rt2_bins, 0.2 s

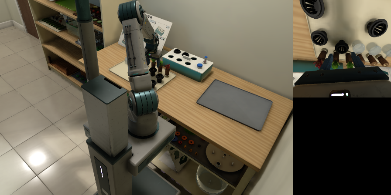R 511 302 95, 27 6 -96, -24 97 0, 59. Base. Camera -504 -473 906, 59 47 -66, 65 -76 4

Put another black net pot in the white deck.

0 128 128 127 128 128 128 117 128 128 128
